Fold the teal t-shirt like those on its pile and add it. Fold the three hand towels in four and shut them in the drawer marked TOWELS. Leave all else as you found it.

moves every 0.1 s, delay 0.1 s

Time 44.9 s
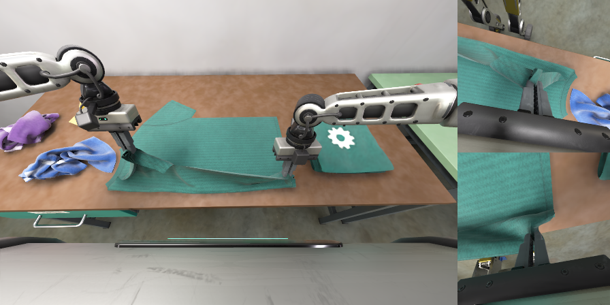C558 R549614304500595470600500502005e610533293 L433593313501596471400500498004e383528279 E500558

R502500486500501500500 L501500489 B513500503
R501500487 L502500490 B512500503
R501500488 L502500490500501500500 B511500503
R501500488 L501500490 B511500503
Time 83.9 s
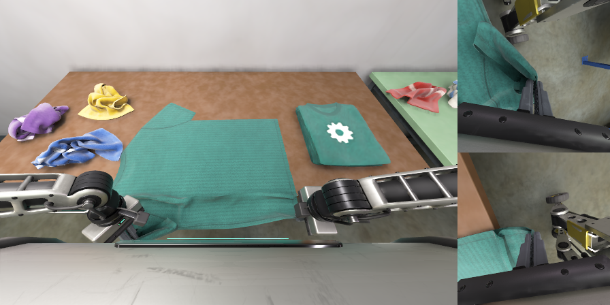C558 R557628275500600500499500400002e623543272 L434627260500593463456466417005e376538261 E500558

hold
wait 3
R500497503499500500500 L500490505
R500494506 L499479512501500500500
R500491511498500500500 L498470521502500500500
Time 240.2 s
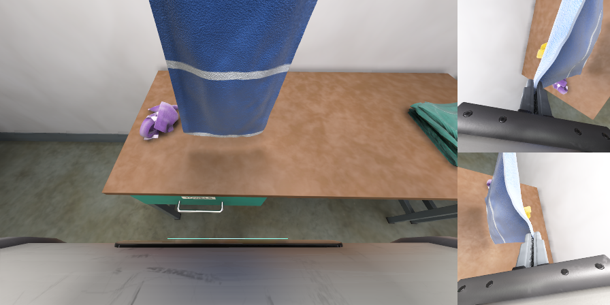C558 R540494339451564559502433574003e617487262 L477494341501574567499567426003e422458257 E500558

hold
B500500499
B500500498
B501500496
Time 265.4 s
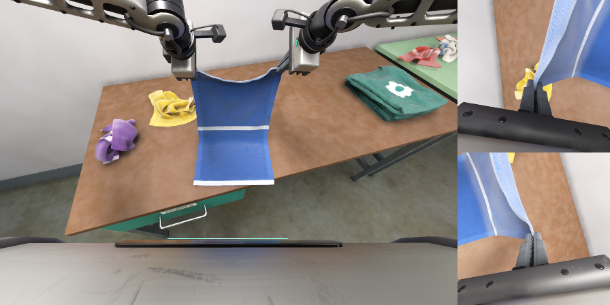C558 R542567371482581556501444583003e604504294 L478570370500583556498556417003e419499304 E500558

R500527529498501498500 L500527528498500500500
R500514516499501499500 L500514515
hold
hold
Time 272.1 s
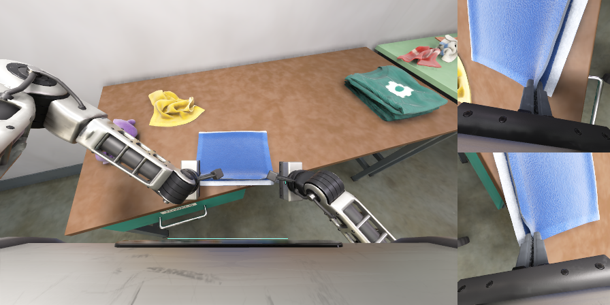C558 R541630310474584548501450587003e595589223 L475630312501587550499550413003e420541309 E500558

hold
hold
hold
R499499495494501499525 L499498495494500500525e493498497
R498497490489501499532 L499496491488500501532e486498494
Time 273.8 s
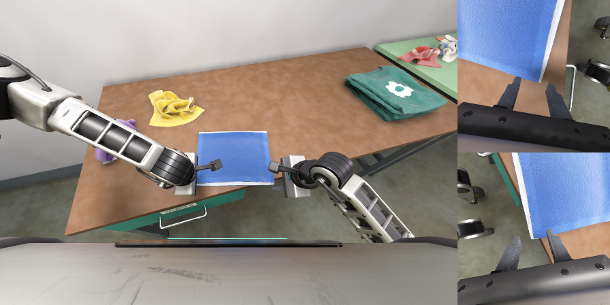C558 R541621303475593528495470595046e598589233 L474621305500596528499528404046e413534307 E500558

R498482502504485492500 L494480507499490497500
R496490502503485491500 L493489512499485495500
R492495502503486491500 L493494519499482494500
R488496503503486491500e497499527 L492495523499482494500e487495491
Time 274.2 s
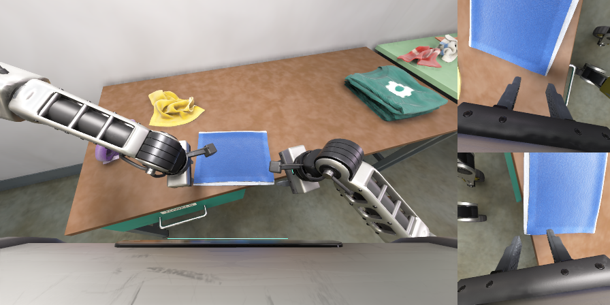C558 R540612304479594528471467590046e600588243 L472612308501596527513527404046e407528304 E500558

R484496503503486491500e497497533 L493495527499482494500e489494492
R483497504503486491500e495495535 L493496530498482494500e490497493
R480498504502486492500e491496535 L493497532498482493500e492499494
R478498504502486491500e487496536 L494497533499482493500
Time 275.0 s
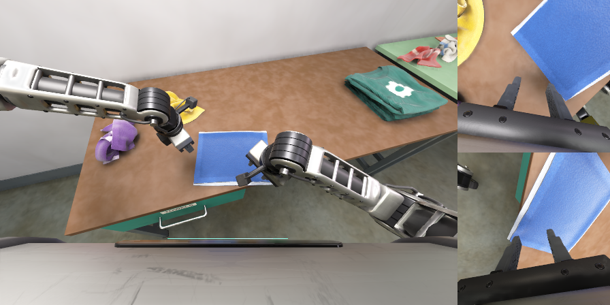C558 R524610307493595530430474566049e592585271 L467609333505597524564515425049e401526300 E500558

R473500504501485492500e477487535 L500501521500483494500
R471502504501485492500e475483537 L501501518501483493500
R468503504500485491500e470480537 L503503516501482493500
R464504504500485491500e464477535 L503505516501482493500
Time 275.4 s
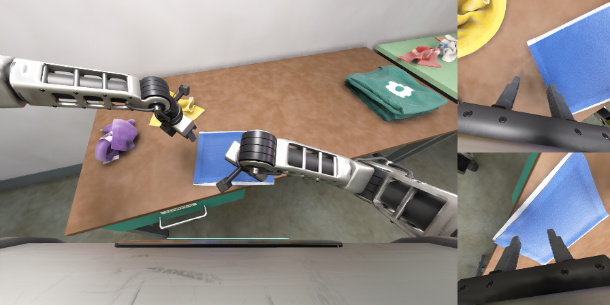C558 R513610309499595531414483549049e582579287 L467609342508596525582508444049e402528300 E500558

R460506504500484491500e459473534 L505507516501482493500
R458507504500484491500e455469531 L505508515501482493500
R456508504500485491500e450466526 L506510513501482494500
R454509505500485492500e447467519 L507511512502483494500
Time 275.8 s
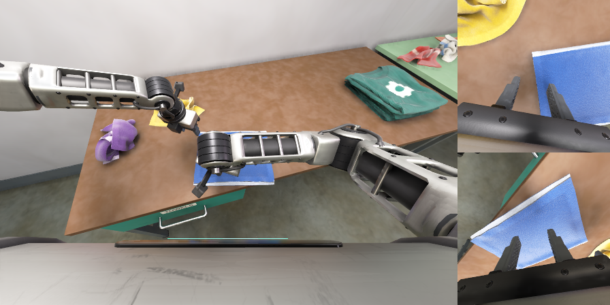C558 R496613311505595532404496528049e565568301 L468612349511595529595499468049e404532302 E500558

R456509505500486493500e450478508 L507511510502484494500
R461508504500488493500e456489498 L506510508501486495500
R469506503500491495500 L506507506500489496500
R477504502500493497500 L505505505501493497500
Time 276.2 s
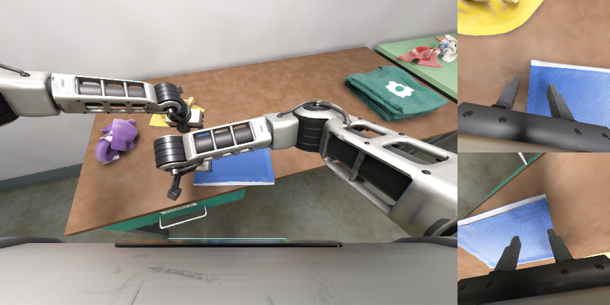C558 R478617313511594533401509508049e544558306 L471617353511594533599491491049e407537303 E500558

R487503501 L503503502501496498500
hold
R500500500500500500500
hold
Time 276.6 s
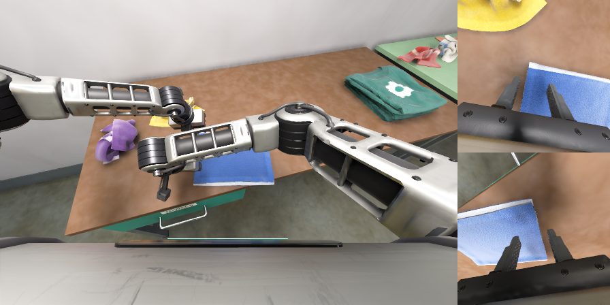C558 R472618314512593534401512502049e537558304 L473618355512593534599488499049e408539304 E500558

R501501500 L500502500
R501508500 L501509500
R503516501500500499500 L502516500499500499500
R504520501 L502520500
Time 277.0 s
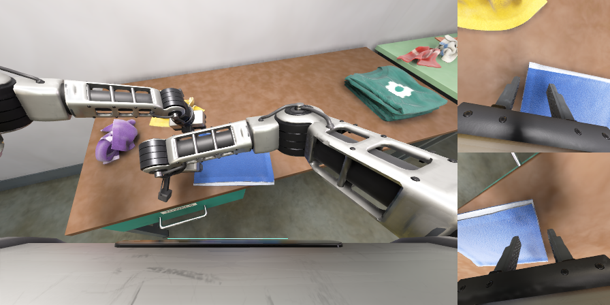C558 R472621314512593534401512502049e537558304 L473621355512593534599488499049e409539304 E500558

R504520500500500499500 L503520500500500499500
R504520500500500499500 L503520500
R503518501 L503519500500500499500
R502511501 L502512500
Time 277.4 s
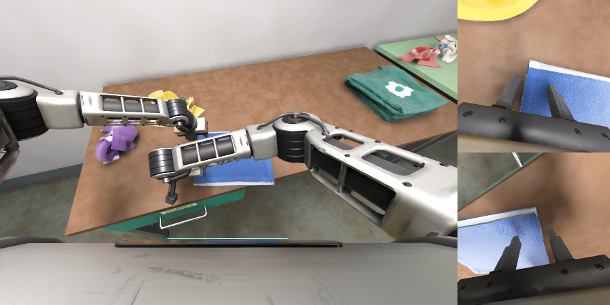C558 R474629314514593534401514502049e537562302 L474629355513593534599487499049e411544304 E500558

R501504500 L501504500
hold
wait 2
R500501500 L500501500
L500502500
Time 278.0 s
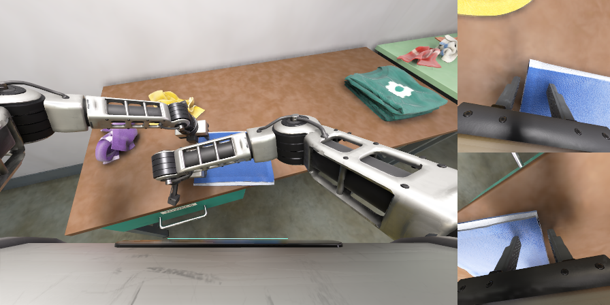C558 R474631314513593534401514502049e537563302 L474631355514593534599486499049e412546304 E500558

R500501500 L500503500
R500501500 L500503500
R500502500 L500502500
R500503500 L500502500
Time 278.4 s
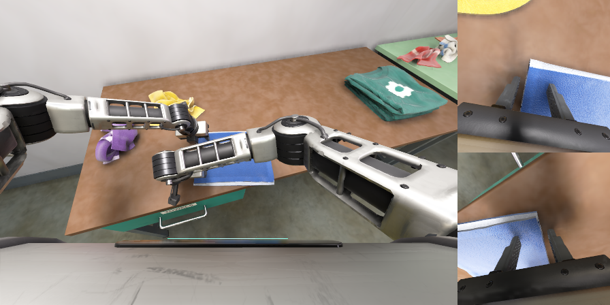C558 R474632314513593534401514502049e537563301 L474632355514593534599486499049e412547304 E500558

R500503500 L500503500
L500503500
L500503500
R499501500 L500503500
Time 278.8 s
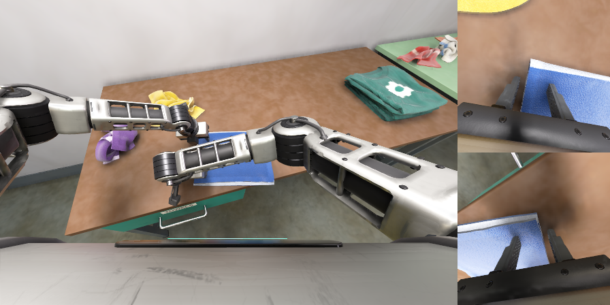C558 R474633315513593534401514502049e537563301 L474633355513593534599486499049e412548304 E500558

L500504500
R500501500500500499493 L500504500500500500493
R502500500 L501503500500500499500
R503500500500500498494 L503503500500501498494
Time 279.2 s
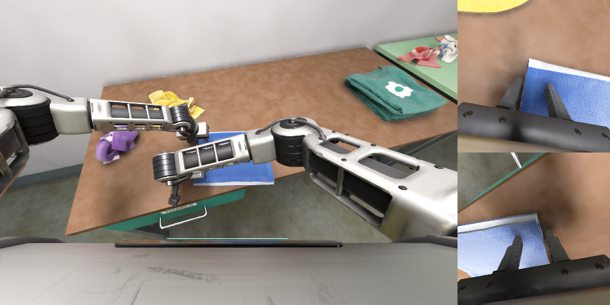C558 R474633315514593534401514502042e536564301 L474634355513593534599487499042e413548304 E500558

R504500501500500498500 L504503500500501497500
R503500501500500498494 L505502500500500497494
R504501501500500498500 L506502500500500497500
R504501500500500498494 L505502500500500497493
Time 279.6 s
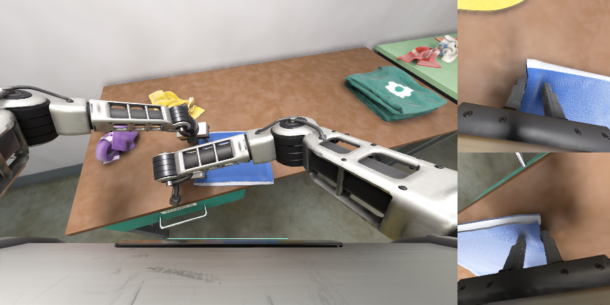C558 R476633315517593534401517502030e536563301 L475634355516593534599484499031e412548304 E500558

R503501500500500498500 L505502500
R503501500500500498495 L504502501500500498494
R503501500500500498500 L505502500500500497500
R504501500500500498494 L503502500500500497494
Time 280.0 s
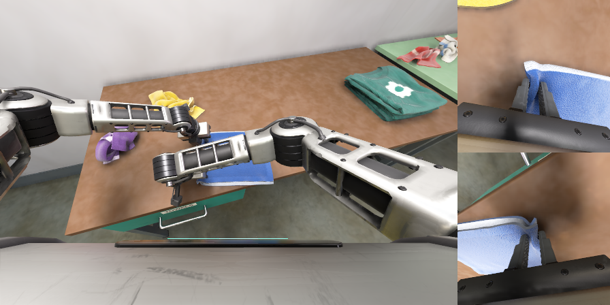C558 R477633315519592534402520502019e536563301 L477634355519592534598481499018e412549303 E500558

R504501500500500498500 L503502501
R504501500499500498493 L503502501500500498493
R504501500499500498493 L504502500500500498493
R503501500500500498500 L503502501500500498495
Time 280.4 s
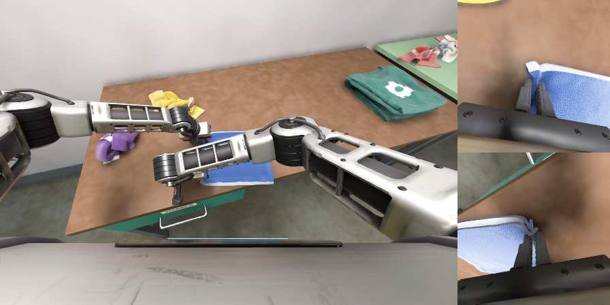C558 R478633315522591534403523501007e536563301 L478634355522591534597477498010e412549303 E500558

L502502501500500499495
R501502500
hold
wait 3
R501495499499500501500 L500495501501500501500
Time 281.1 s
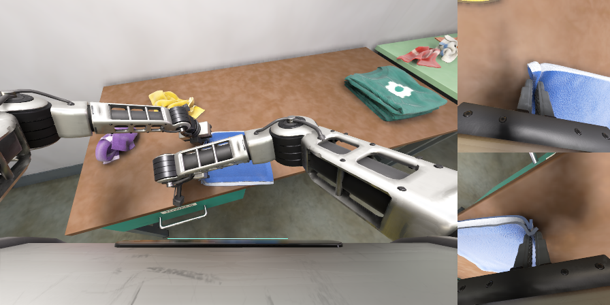C558 R479633315523591535403524501007e536563301 L479633355524591534597476498007e412550303 E500558

R502487499499500502500 L502486501501500502500
R504478500499500504500 L505477501500500503500
R508473499499500505500 L509471501500500504490
R513471500499500506500 L513471501500500504500
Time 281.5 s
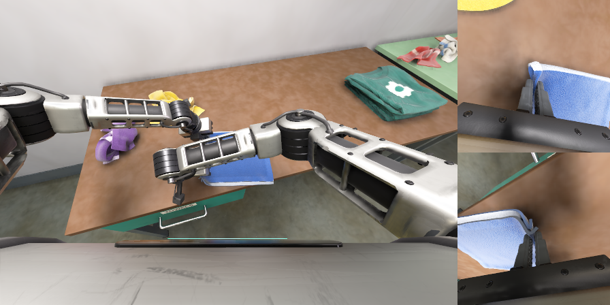C558 R480626314519592534402520501007e539561303 L481627354521592534598478498006e412547303 E500558

R516473500500501507500 L516473501500500504500
R520475500500501507500 L520475501500500504500
R523478499500500506500 L523477500501500504500
R525481500500500506500 L526481500501500504500e525488513
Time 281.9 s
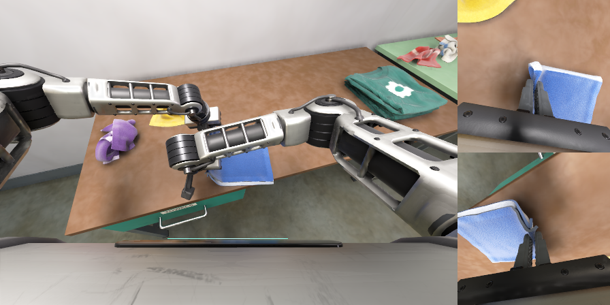C558 R488615314510594534401510502007e551557308 L488615355516593534599484498005e416542307 E500558

R527486500500500506500 L527485500500500504500
R529489500499500505500 L529489501500500504500
R530492499499500505500 L531491500500500503500
R531494499500500505500 L531494500500500503500
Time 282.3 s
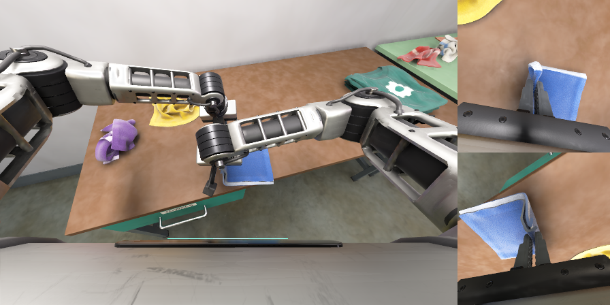C558 R500609314502594533400502501007e567554309 L500609354511593534599489498005e427538312 E500558

R532496500500500505500 L531496500500500503500
R532500500500500504500 L531500500501500503500
R531505500500500504500 L531505500501500503500
R530510499500500505500 L530510500500500503500
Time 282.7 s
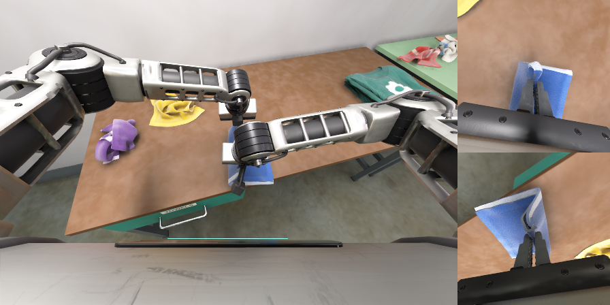C558 R513608314496594534400495501007e585552304 L514608354507594534600493498005e441538314 E500558

R530514499499500505500 L530514500500500503500
R528517500499500505500 L529516500501500503500
R526518500500500504500 L527517500501500503500
R525520499500500504500e528497477 L524520500500500503500
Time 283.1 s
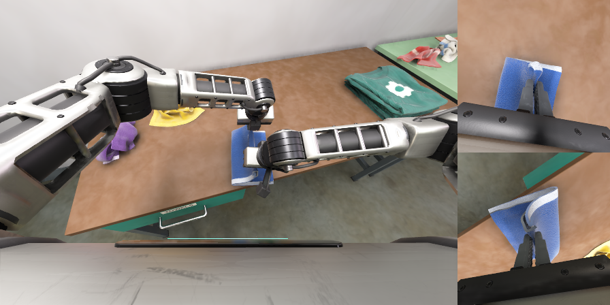C558 R526614314489594534401488501007e601552295 L526614354503594534600498499005e457542313 E500558

R523522499500500505500 L522522500500500503500
R519522500500500504500 L518522501
R513521500500500503500 L513520500501500502500
R508518500 L507518500
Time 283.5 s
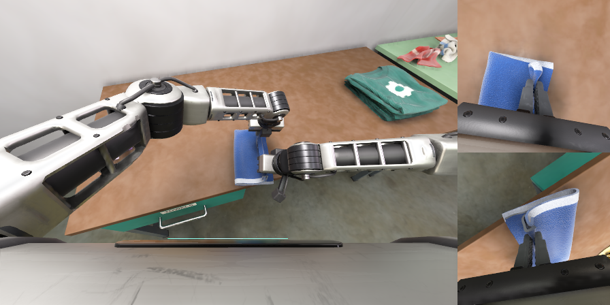C558 R534623313483593534402482501007e611552285 L535623354499594534600501499005e471548308 E500558

R505514499 L504514500
R502508500 L502507501
hold
hold
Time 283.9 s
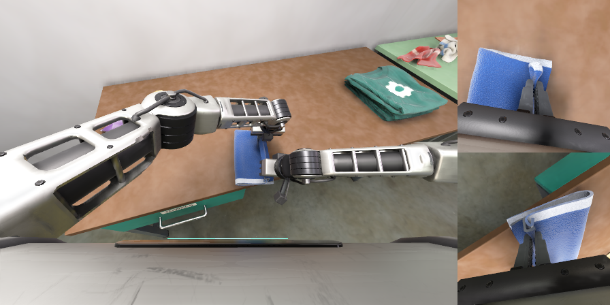C558 R536628314483592534402481501007e613554282 L537628354499594535600502499005e477551305 E500558

hold
R503499500500500500514 L504501500500500499516
R507499500500500500530 L508501500499500498532
R510499500 L510500499499501498500
R509498500500500499515 L510499500500500497515
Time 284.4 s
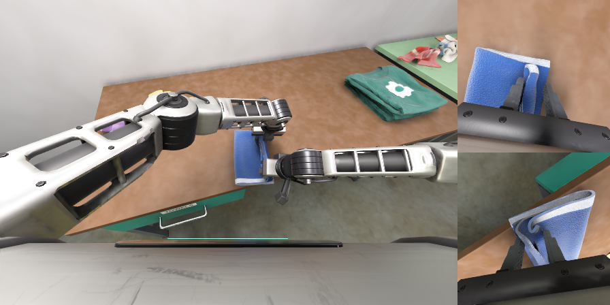C558 R538628313483592534402481501037e614553281 L538628354500594534600500499037e478552304 E500558

R509498500500500497500 L510499500500500496500
R509497501500500497500 L509497500500500496500
R506489500500500497500 L506489500500500496500
R503479500500501497500e501489505 L503479500500500496500
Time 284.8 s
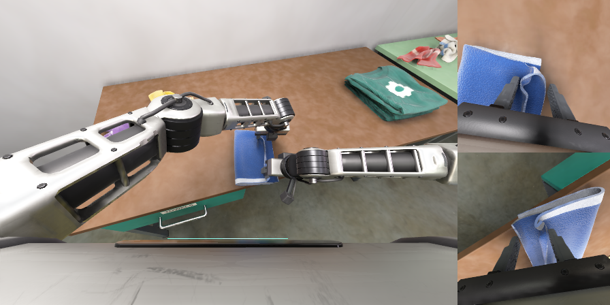C558 R542627313485593534401484501052e616551280 L542627354505594534600496498052e480552303 E500558

R503473501500501496500 L499472501500502497500
R505472501499502497503 L495470501500505499503
R509474503498504498500 L485472502501508501500
R513477504497505500500 L475476503501510503500
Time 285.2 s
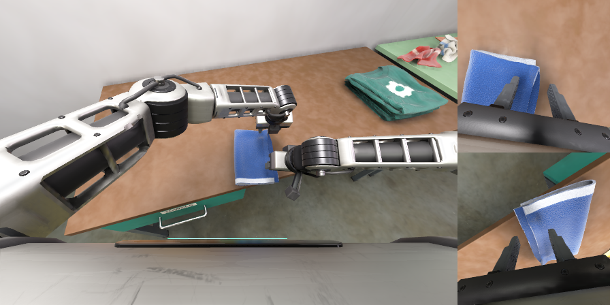C558 R543616313490594534401489503052e617546281 L542616354510594534600492495053e473546308 E500558

R516480506497505501500 L463480505501510504500
R519483508497505501500 L456482505501510504500
R520486509497505500500 L452484504501510504500e452482508
R520488509497505500500 L451487504501511504500
